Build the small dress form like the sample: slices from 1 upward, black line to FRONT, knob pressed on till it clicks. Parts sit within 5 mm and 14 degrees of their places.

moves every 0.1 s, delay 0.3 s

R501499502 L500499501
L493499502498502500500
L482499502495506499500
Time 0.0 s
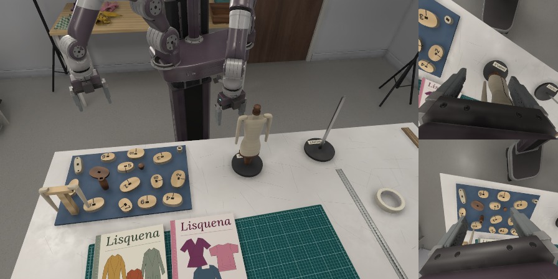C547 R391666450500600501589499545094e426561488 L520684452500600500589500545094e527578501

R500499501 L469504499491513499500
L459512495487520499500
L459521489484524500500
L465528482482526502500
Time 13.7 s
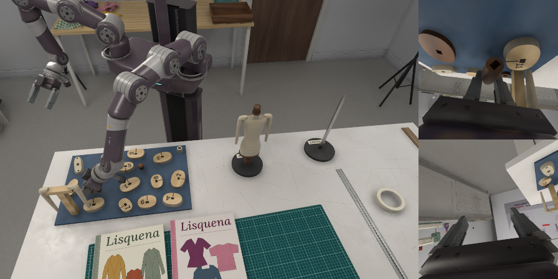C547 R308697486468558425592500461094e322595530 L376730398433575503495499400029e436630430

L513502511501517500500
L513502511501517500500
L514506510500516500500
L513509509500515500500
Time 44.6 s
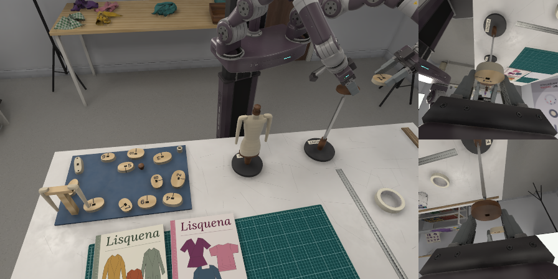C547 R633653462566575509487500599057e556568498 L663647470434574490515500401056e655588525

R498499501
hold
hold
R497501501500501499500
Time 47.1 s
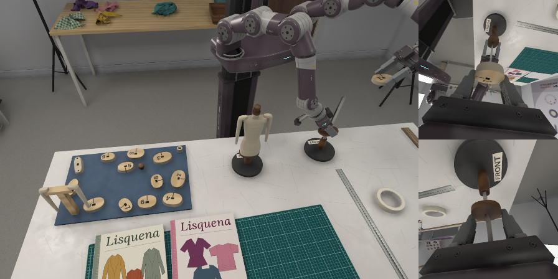C547 R632710462567574509488499599057e572603481 L662647470434574490515500401056e655588525

R499505500
hold
hold
hold
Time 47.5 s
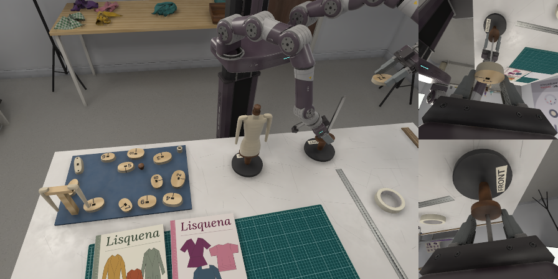C547 R632719462567574508488500599057e573613479 L662647470434574490515500401056e655588525

R498501501500500500514 L487500497
L473501493500501500500
L456502488
R497497500 L444503486500501500500
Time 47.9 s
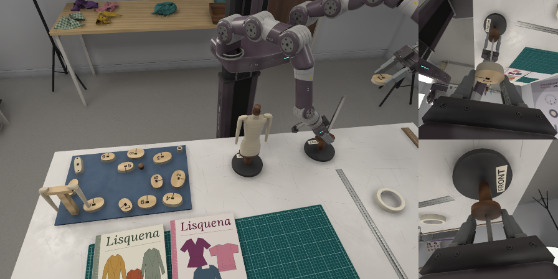C547 R632719462567574508488500599057e573613479 L662647470434574490515500401056e655588525

R489491500 L438504485500501500500
R480485499 L441505486
R471479500499500501500 L454508490500501500500
R464474502499500502500 L470510494
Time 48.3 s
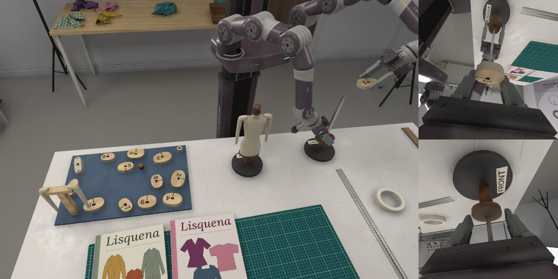C547 R632719462567574508488500599071e573613479 L644649464434574491514500401056e647582523

R458467510499500503500 L485508498
R455463518499501504500 L495504500
R451465520
R450471518501499500500
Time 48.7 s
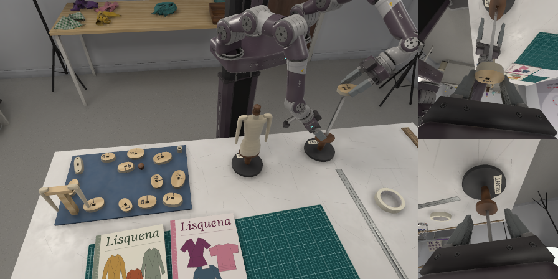C547 R619710462566575507488501599071e567603478 L627653460433574492512500401056e637579520

R458480512502498497500
R470489506502498496500
R484496502
hold
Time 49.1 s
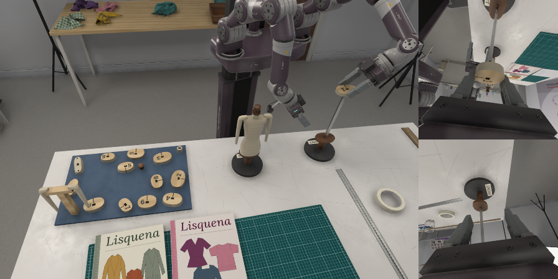C547 R600696469565576506489501599071e554586481 L627653460433574492513500401056e637579519

R500499502
hold
R499499502 L499499502
hold
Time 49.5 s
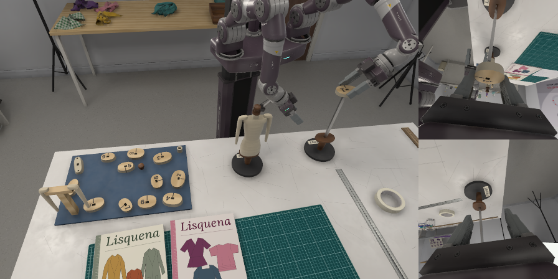C547 R594695470567574508488500599071e548584479 L627653460433574492513500401056e637579519

hold
L500500502
hold
hold
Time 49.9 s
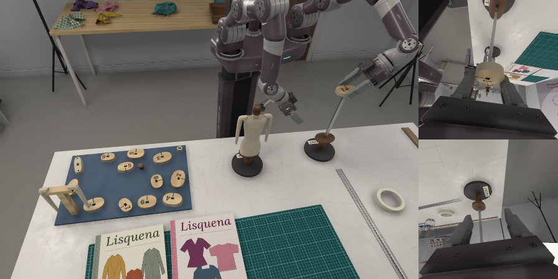C547 R594695470567574508488500599071e548584479 L627653460433574492513500401056e637579519

hold
hold
R490502504502504501503 L500501502500500499500
R478507507504508502500 L500504502
R462513509506513503500 L500506502
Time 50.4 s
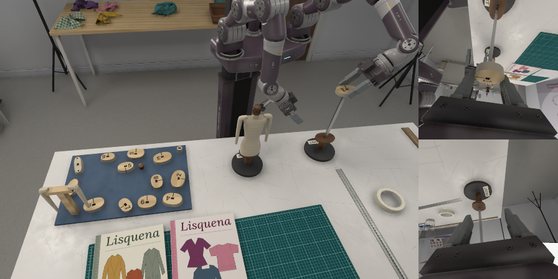C547 R594695470567574508488500599071e548584479 L627653460433574492513500401056e637579520

R450519509507517504500e473511483 L499508502e501504498
R443522506508519504500 L499509501
R439524503509520504500 L499509501
R437524500508522504500 L499511501
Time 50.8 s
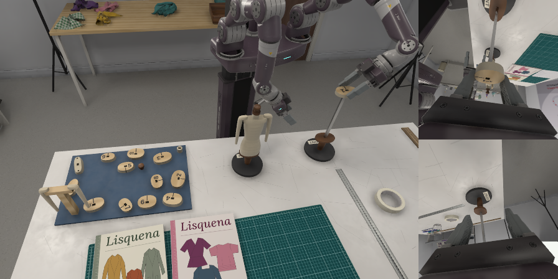C547 R586698472566575505498495600074e544585478 L627655461434575492512500401056e637580519

R437523498507523504500 L499515501
R436521495505524504500 L499525502
R435520490503525504500 L499535502
R436517482501526505500 L499541502
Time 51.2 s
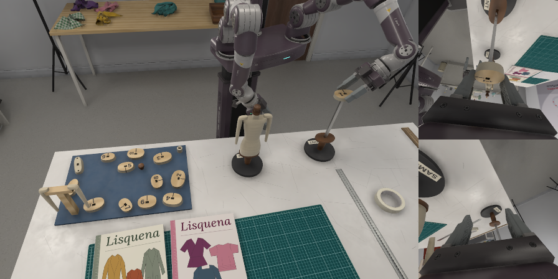C547 R562707473562578496527484595074e525593470 L627660461434575492513500401056e638581518

R437515476499527505500 L499543502
R438513470497527505500 L500544502
R439511465496526505500 L500544502500500499500
R441509461495525505500 L499544502
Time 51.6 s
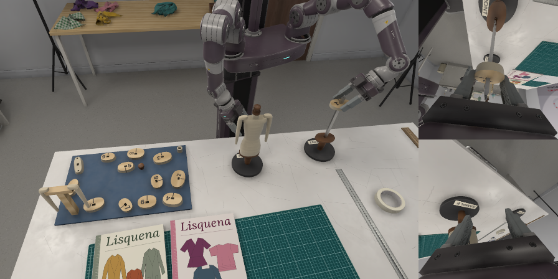C547 R536715468554581479559481579074e500600471 L627673461434575492512500401056e640588514

R443507459494525505500 L499544502
R444507458494524505500 L499545502
R444507457494524505500 L499544502
R443507457493524504500 L499539502
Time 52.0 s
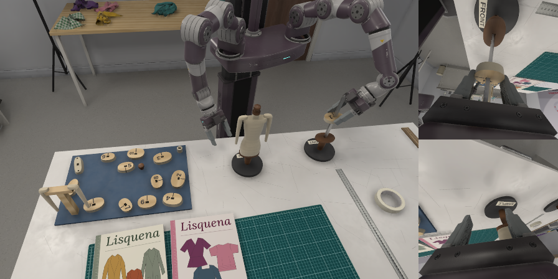C547 R511720455538582458584488553074e486603475 L627691461434575492512500401056e642599509

R444508459493524503500 L499534502
R447509462494523503500 L499524502
R452509465494521503500 L499515502
R464508473495517502500
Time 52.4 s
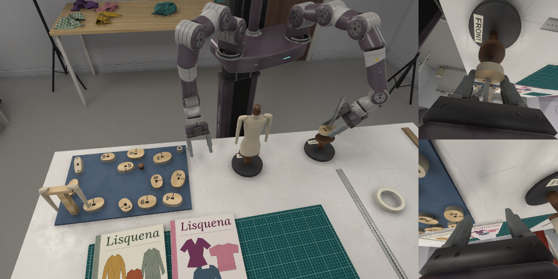C547 R489724437517580442597496523074e481609475 L627709461434575492512500401056e644613506

R475506482496512501500
R488503491
R496499496499502501500
R500498499
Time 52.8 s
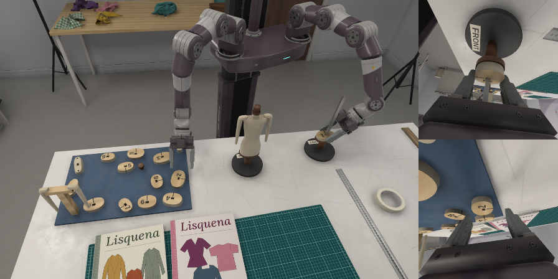C547 R470729423497575434600499495074e479617474 L627716460435575492512500401056e645619505

hold
hold
hold
R501498501
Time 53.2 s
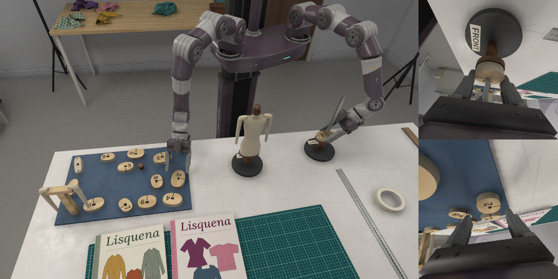C547 R466730420493574433599500489074e479619473 L627716460435575492512500401056e645619505

R502498501
R502498501
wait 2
R501507495 L499500502500500500514
R502515488
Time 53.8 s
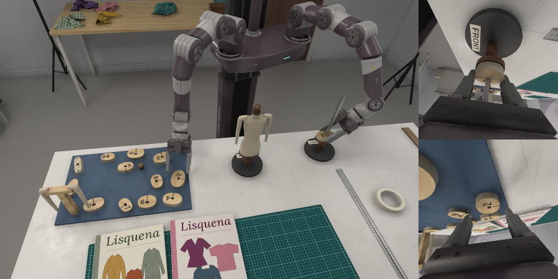C547 R467729420493574433599500489074e480619473 L627716460435575492512500401056e645619505

R501520486 L500500501
R500518488 L502499501
R500510493 L508494502
R500502499500500500460 L516488504
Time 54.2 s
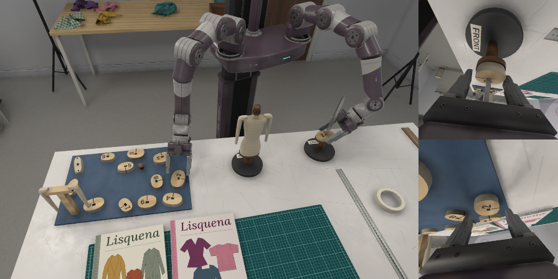C547 R467733418493574433599500489074e481623471 L627716461435575492512500401070e645619505

R500498501500500500460 L524483505500500501500
R501498502500500500460 L529481505
R501498501500500500490 L534486504
R501497501500500500490 L538494505
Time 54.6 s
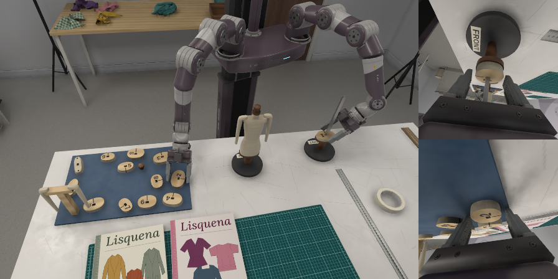C547 R467738414493574434599500489072e481628470 L630714461435575492512500401070e646618506

R500488501500500500490 L543499506
R501475501 L544500506
R504464500500498500500 L536500506
R509458499500494500500 L524500505
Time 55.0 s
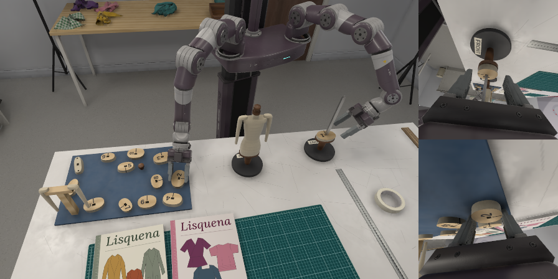C547 R467738414493575434599500489057e481628470 L643709463434575492512500401070e653619509

R521452496500488499500 L512500504
R533448493499482498500
R543448492499479498500
R549449491499478498500
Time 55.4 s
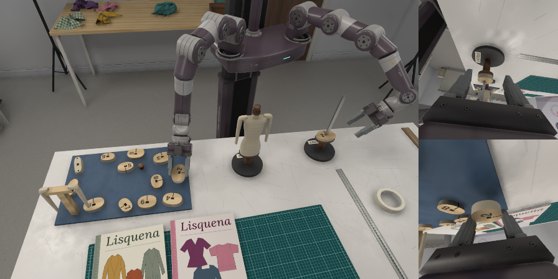C547 R469725413495575434600500493057e482616471 L658709465434575492512500401070e660628513

R552450491499478499500
R553450491499479499500
R553451492499479499500
R554452493498479500500
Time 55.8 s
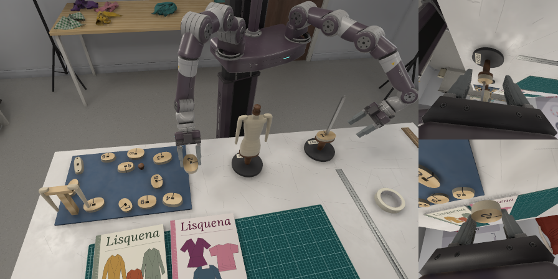C547 R485704410514574434598498519057e489598473 L659709465434575492512500401070e660628513

R555453495498479500500
R556454498498480500500
R557456502499480500500
R558459506499481501500
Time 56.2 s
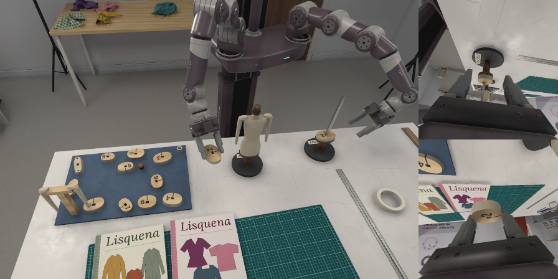C547 R506685406532573440589499547057e499583476 L659709465434575492512500401070e660628513

R560463511500481501500
R562466515500481501500
R562470520501481501500
R562474524501482500500
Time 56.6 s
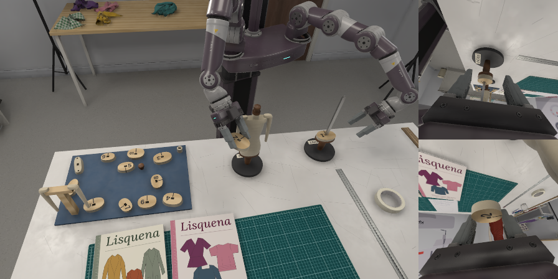C547 R529667406547572449573501569057e510573482 L659709465434575492512500401070e660628513

R562479528502483500500
R563482531502483500500
R563486534502483499500
R561489536502484499500
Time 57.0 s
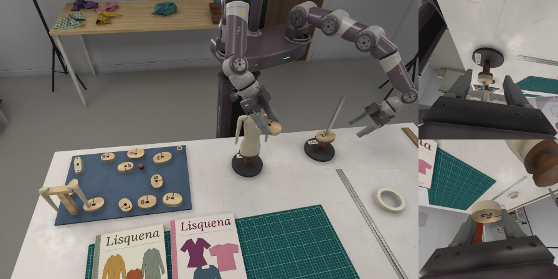C547 R554655413557574463553502585057e521567488 L659709465434575492512500401070e660628513

R561491538501485499500
R560492538501485498500
R560495539501486498500
R559496539501486498500
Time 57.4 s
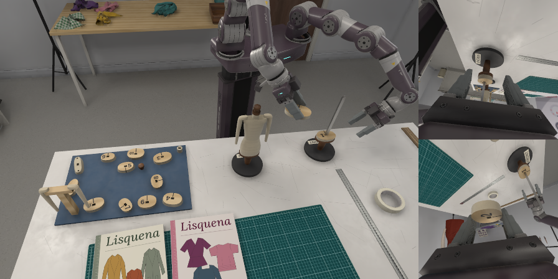C547 R580649426563574479532500595057e531563493 L659709465434575492512500401070e660628513

R559498539500486498500
R558501540499486498500
R555507539499487499500
R549511535499488500500
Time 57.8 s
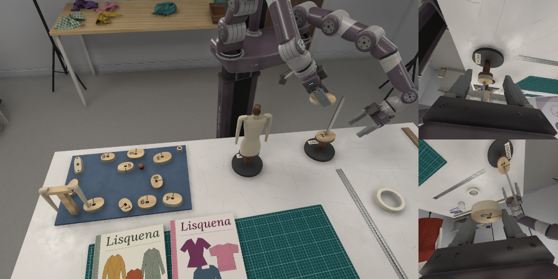C547 R604647442567574492513498599057e541563497 L660709465434575492512500401070e660628513

R536514527499490501500
R522513518500493501500
R510509509500496500500
R502505504
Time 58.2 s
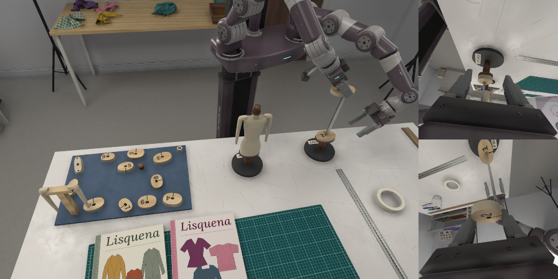C547 R627650457568574504495500600057e552566498 L660709465434575492512500401070e660628513

hold
R498500501
hold
hold
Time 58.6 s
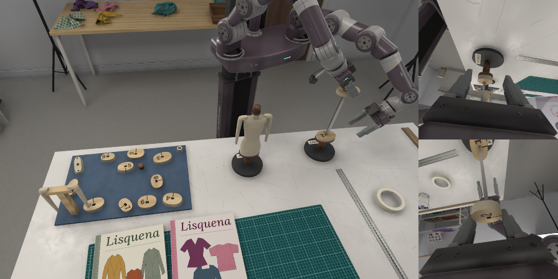C547 R633654461566574508488500599057e557569498 L660709465434575492512500401070e660628513

hold
hold
R497499501 L498499500
R496499501 L498498500
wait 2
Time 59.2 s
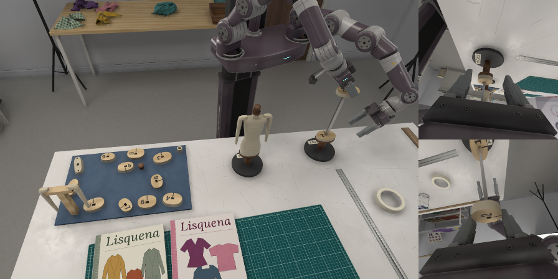C547 R633655462567574508488500599057e557569498 L660709465434575492512500401070e660628514

hold
R499502501
R499506501
R499508501
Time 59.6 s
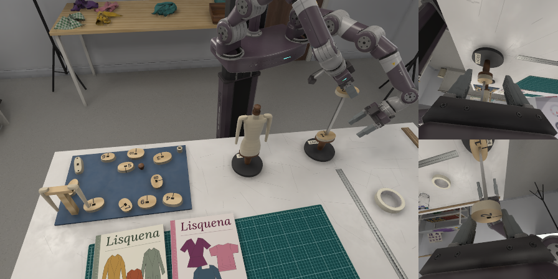C547 R632655462567574508488500599057e556569498 L660709465434575492512500401070e660628513

R499509500
R498509500
R498511501
R498517501
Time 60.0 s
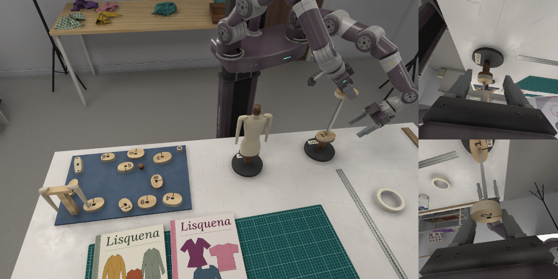C547 R633657462567574508488500599057e557570497 L660709465434575492512500401070e660628513

R499526501
R499535500
R499541500
R499543500
